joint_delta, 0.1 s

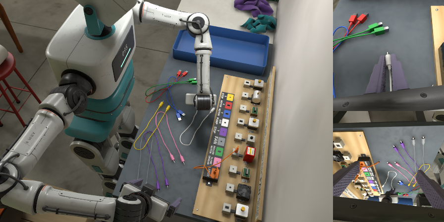R joints 28 100 -33 104 132 -73 -76, 373 -378 211, 12 56 -82, -98 21 0, 128. L joints 89 4 -129 80 94 -96 -2, 402 203 17, -15 69 -71, 98 22 0, 11. Torso joints 401. Base. Camera 484 -726 1124, -15 58 -80, 97 26 1

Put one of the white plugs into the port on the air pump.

L504505503501501501496489 B500500500
